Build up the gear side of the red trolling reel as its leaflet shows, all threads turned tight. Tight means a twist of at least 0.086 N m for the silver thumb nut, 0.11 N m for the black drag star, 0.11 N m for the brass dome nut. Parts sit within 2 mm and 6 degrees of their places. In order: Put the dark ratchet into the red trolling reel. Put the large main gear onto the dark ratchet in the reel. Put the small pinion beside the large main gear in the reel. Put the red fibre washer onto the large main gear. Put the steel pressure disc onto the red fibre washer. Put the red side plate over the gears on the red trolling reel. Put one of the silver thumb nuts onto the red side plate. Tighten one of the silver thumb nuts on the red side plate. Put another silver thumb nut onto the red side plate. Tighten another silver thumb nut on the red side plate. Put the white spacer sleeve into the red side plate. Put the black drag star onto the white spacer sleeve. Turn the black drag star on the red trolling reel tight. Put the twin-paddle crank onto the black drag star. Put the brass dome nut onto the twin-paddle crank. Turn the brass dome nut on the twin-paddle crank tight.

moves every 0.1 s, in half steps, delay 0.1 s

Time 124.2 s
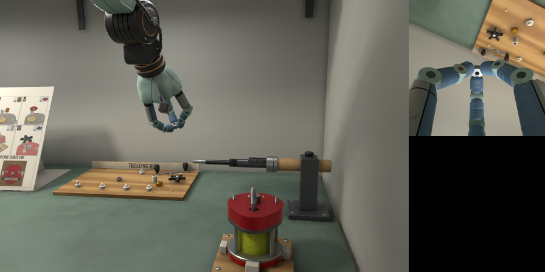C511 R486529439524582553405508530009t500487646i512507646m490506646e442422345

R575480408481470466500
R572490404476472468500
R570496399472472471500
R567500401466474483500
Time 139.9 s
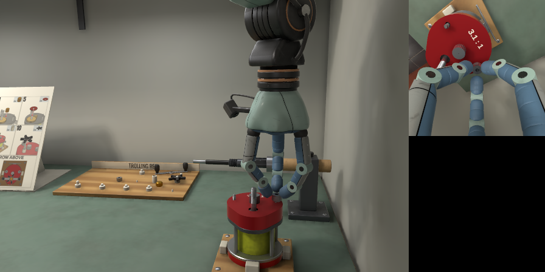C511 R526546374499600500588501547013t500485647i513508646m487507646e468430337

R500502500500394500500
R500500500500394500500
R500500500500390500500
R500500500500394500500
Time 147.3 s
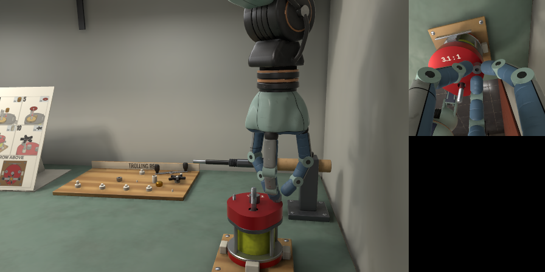C511 R526546375499600500574500432013t500485647i513508647m487507647e468430337

R500500500498392499500
R500500500500392500500
R500502500500390500500
R500502500500392500500
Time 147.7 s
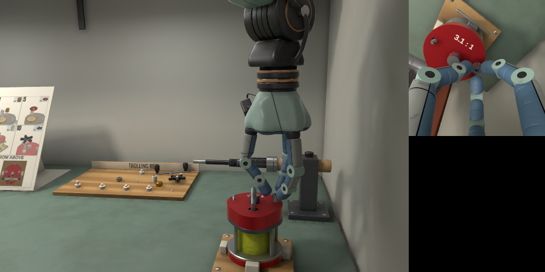C511 R526546374500600500600500508013t500485647i513508647m487507647e468431337

R500500500498392499500
R500500500498392499500
R500500500500394500500
R500500500500392500500
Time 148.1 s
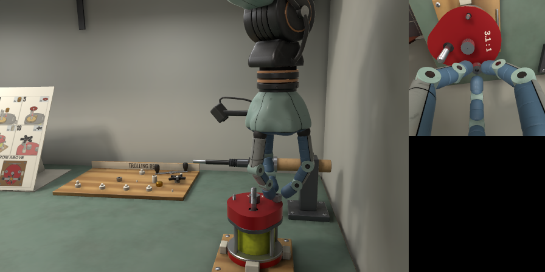C511 R526546375499600500563500578013t500485647i513508647m487507647e468431337

R500500500500392500500
R500500500498392499500
R500500500498392499500
R500500500500392500500
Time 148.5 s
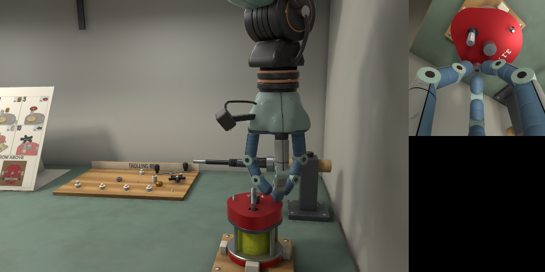C511 R526546374499600499485500599013t500485647i513508647m487507647e468431337

R500500500500394500500
R500500500500394500500
R500500500500392500500
R500500500501392498500
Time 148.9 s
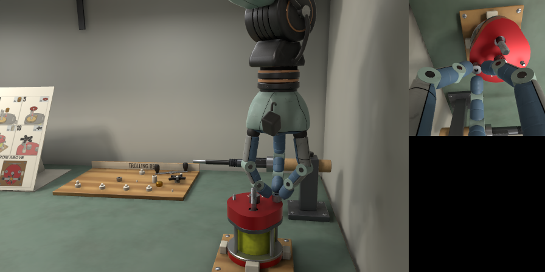C511 R526546375499600500418499558013t500485647i513508647m487507647e468431337

R500500500499392497500
R500500500498394499500
R500500500500402500500
R500500500500438500500
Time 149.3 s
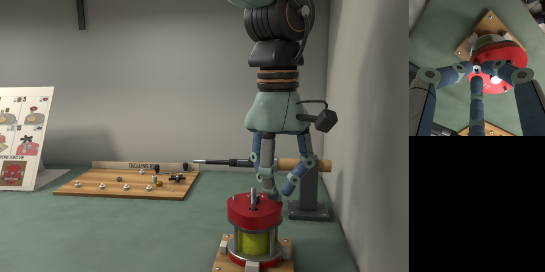C511 R526546375499600500402499482013t500485647i513508647m487507647e468431337

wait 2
R500500500500500500500
hold
Rt500505500i496497500m505497500
hold
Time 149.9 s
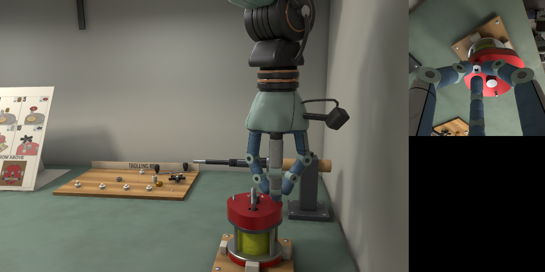C511 R526546374499600499404499472012t500486647i512507647m488507647e468431337

R500502500t500505500i495497500m505497500
Rt500505500i495497500m505497500
R500504500t500505500i499500500m501500500
R500508500t500502500i497499499m503498499
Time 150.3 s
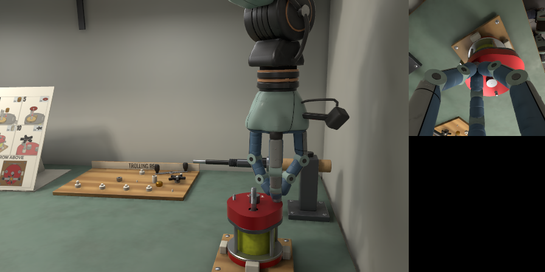C511 R526546375500600500404499472003t500493647i509505648m491505648e468431337

R500510500t500506497i490495495m510494495
Rt500510494i484490490m516490490
R500512500500502500500t500513492i481489487m519488487
R500512500500512500500
R500510500500526500500
R501510498499558502500
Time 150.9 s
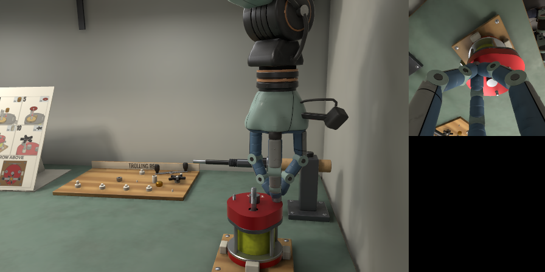C511 R526546375500600500402500479000t500493647i508504647m493504647e468430337

R501510498499590502500
R501512498500604500500
R501512498500608500500
R501510498501608503500
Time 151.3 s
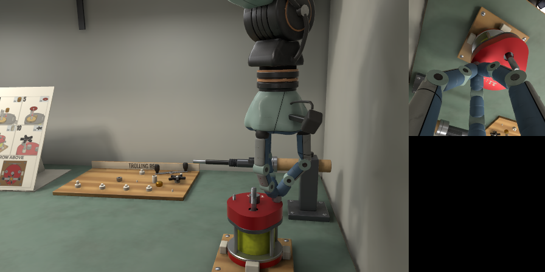C511 R526546375500600500409500542000t500493647i507504647m493504647e468430337

R501510498501608503500
R501512498499608502500
R499512497499606502500
R499510497499608502500
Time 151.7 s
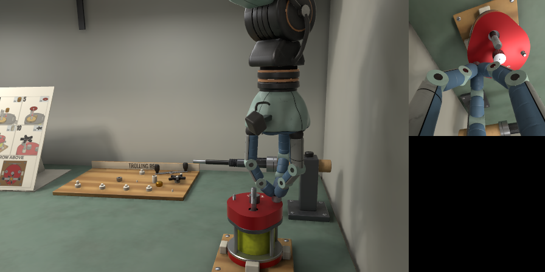C511 R526546375499600500468500595000t500493646i507504647m493504647e468431337

R499510497499610502500
R498510499499610502500
R498510499499608502500
R498510499499606502500
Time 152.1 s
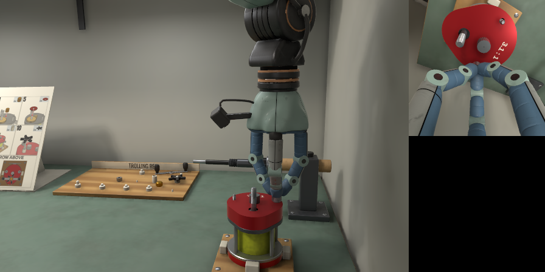C511 R527546375500600500546500589000t500493646i507504647m493504647e468431337

R498510499499608502500
R498510499502606501500
R498512499502608501500
R498512499501606503500
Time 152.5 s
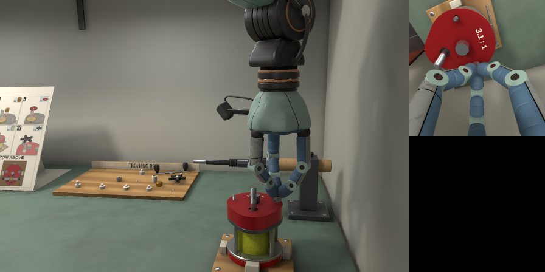C511 R527546374500600500596500529000t500493646i507504647m493504647e468431337

R498510499499608502500
R497512501499608502500
R497512501501608503500
R497512501502606501500
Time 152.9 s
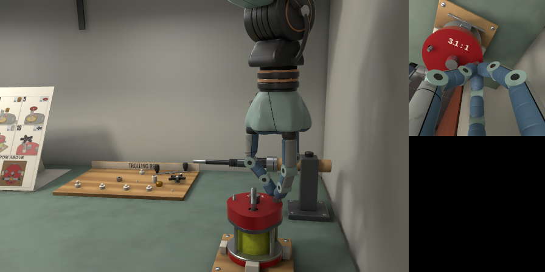C511 R527546374500600500587500451000t500493646i508504647m493504647e468431337

R497512501500606500500
R499510502501608503500
R499512502501606503500
R499512502500606500500
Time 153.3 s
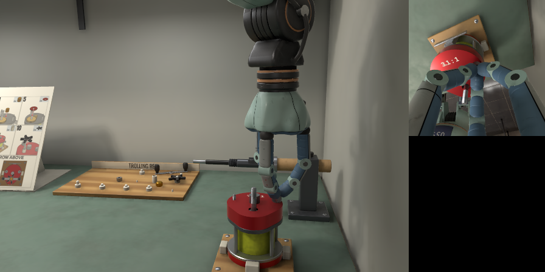C511 R526546374499600500525500403000t500493646i508504647m493504647e468431337

R499512502500606500500
R500512500502608501500
R500512500502602501500
R502512501499562502500
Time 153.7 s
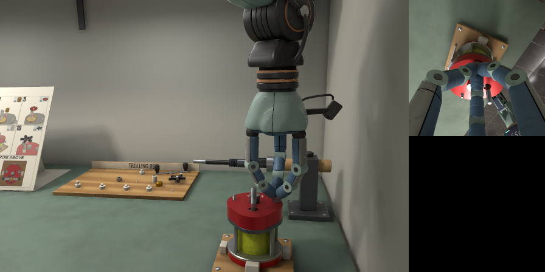C511 R526546374500600500448500414000t500493647i508504647m493504647e468430337

R502512501499522502500
hold
hold
R502500501t500512493i484491489m516491489
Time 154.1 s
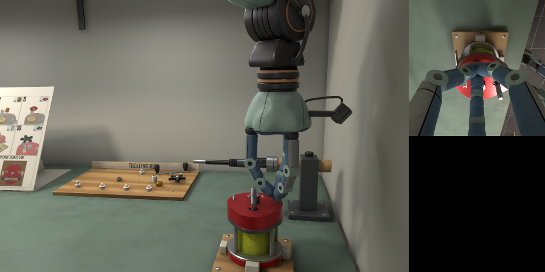C511 R526546374499600500434499425000t500493646i508504647m493504647e468431337

R500500500500492500500t500504496i492496494m508495494
R500502500501454498500t500496499i501501498m498501498
R500500500501414498500t500493501i505503500m495503500
R502500501500394500500t500493501i506503500m494504500
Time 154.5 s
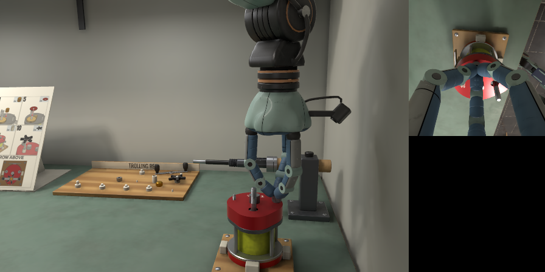C511 R526546374499600500453500412002t500491645i508505646m492504646e468430337

R500500500498390499500t500496501i505502501m496503501
R500500500498390499500
R500500500500390500500
R500500500500390500500
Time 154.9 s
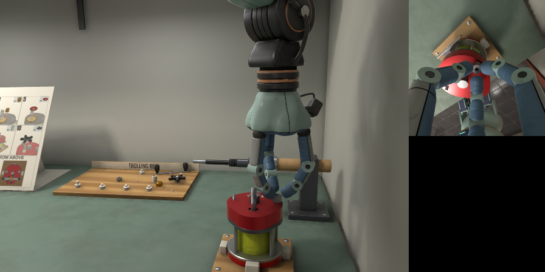C511 R526546374499600499533500406013t500486647i513507646m488507646e468431337

R500500500500390500500
R500500500500388500500
R500502500500392500500
R500500500500390500500
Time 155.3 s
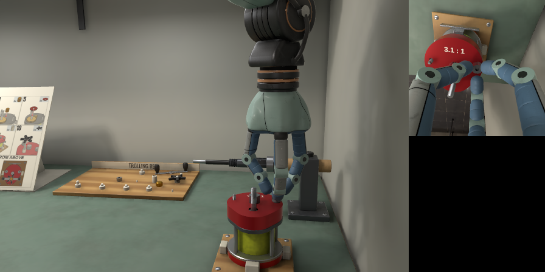C511 R526546374499600500592500461013t500485647i513507646m488507646e468431337

R500500500500388500500
R500500500500392500500
R500500500498392499500
R500500500499390497500
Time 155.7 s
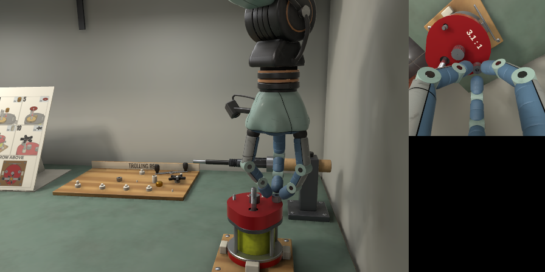C511 R526546374499600500591501542013t500485647i513507646m488507646e468431337

R500500500500390500500
R500500500500390500500
R500500500500390500500
R500500500498392499500
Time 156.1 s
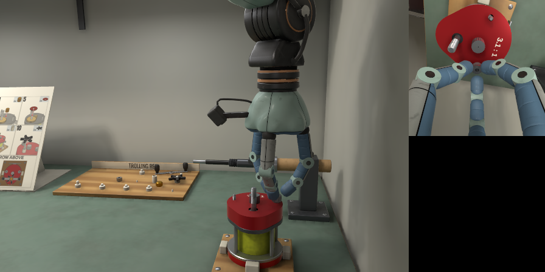C511 R526546374499600500530500595013t500485647i513507646m488507646e468430337

R500500500498390499500
R500500500500392500500
R500500500500390500500
R500502500500390500500
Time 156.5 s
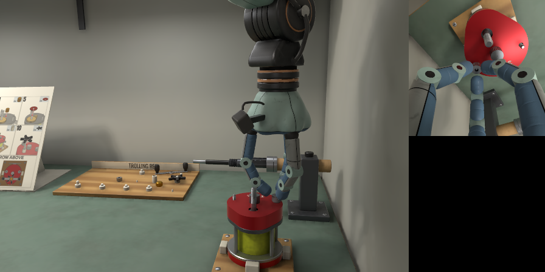C511 R526546374499600500450500587013t500485647i513507646m488507646e468431337

R500502500500388500500
R500500500501388498500
R500498500499396497500
R500500500498436499500
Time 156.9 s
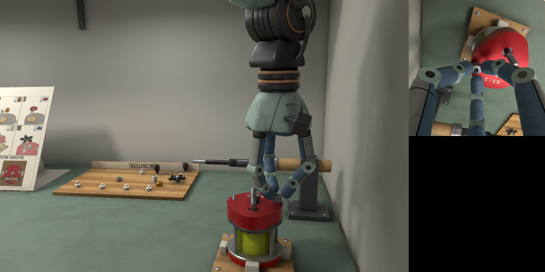C511 R526546374499600500402499521013t500485647i513507646m488507646e468430337

R500500500500478500500
hold
hold
Rt500505500i496498500m504497500
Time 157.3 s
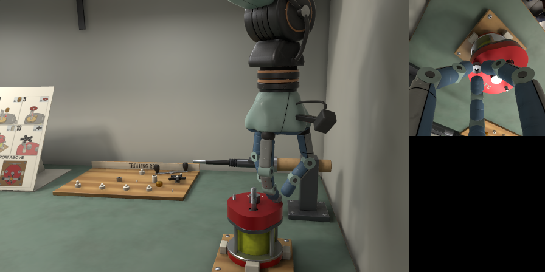C511 R526546374499600500400500503013t500485647i513507646m488507646e468430337

R500502500
Rt500505500i496498500m504497500
R500502500t500505500i496498500m505497500
R500504500500508500500t500505500i496498500
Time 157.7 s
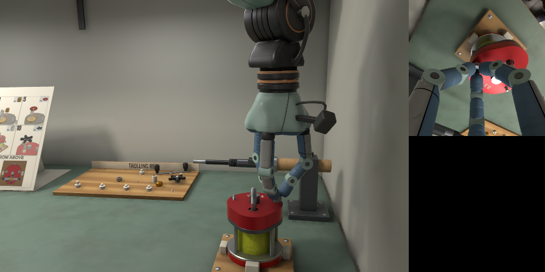C511 R526546374500600500400500503005t500490647i509505646m491505647e468431337

R500508500500544500500t500505499i496498500m505497499
R500510500499584502500i495497500m505497499
R500510500499602502500t500512493i484491490m517490489
R501512498500606500500t500523484i471484476m530482475
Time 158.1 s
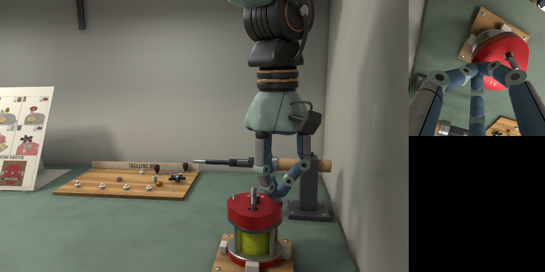C511 R526546375500600500410500544001t500493647i509504648m492505648e468431337

R501512498502606501500t500531476i463480463m537478462
R501510498501606503500
R501510498499608502500
R498510499499606502500
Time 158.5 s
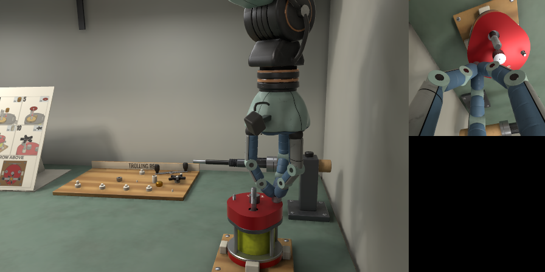C511 R526546375499600500469500595000t500493647i508504647m493505648e468431337

R498510499499606502500
R499510497499606502500
R498510499499606502500
R498510499501606503500
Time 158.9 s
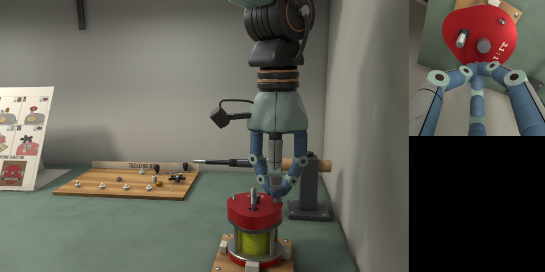C511 R527546375500600500546500589000t500493647i508504647m493505648e468431337

R498510499501608503500
R498510499499606502500
R498510499499608502500
R498510499501606503500
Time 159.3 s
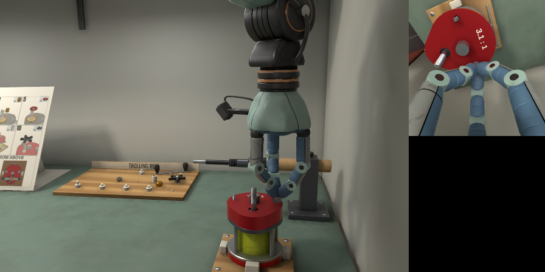C511 R527546374500600500596500529000t500493647i508504647m493505648e468431337

R498510499502608501500
R498510499500602500500
R498512499499580502500
R500512500501552503500
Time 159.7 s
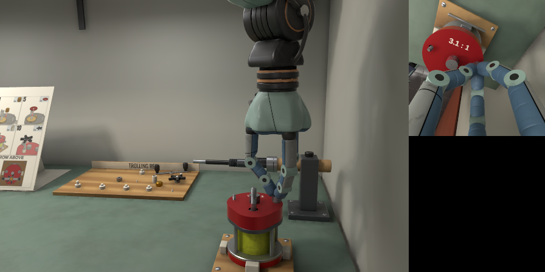C511 R527546374500600499589500455000t500493647i508503647m494505648e468431337

R500512500501540503500
R500512500500538500500
R499512502500538500500
R499512502502534501500
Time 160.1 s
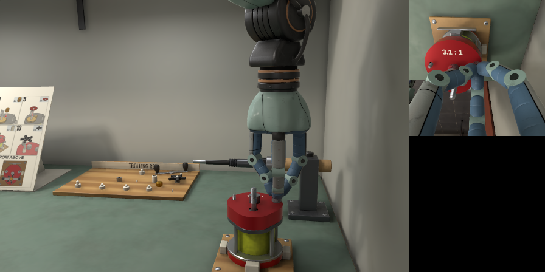C511 R526546374500600500571500430000t500493647i508503647m494505648e468431337

R500512500502522501500
hold
R499512502499502502500
hold
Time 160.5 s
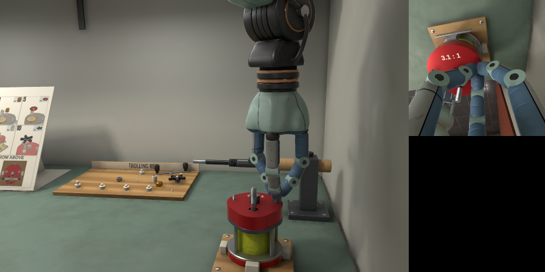C511 R526546374500600500562500421000t500493647i508503647m494505647e468431337

hold
R500512500500504500500
R500512500500516500500
R500512500500526500500
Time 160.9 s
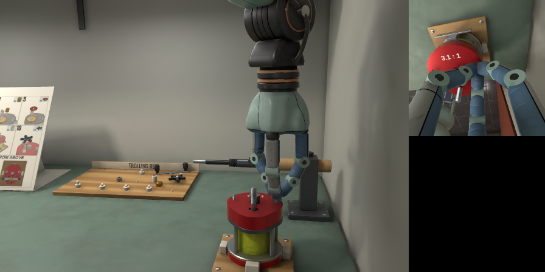C511 R526546374500600500560500420000t500493647i508503647m494505647e468431337

R500512500501518503500
hold
R499512502500502500500
hold
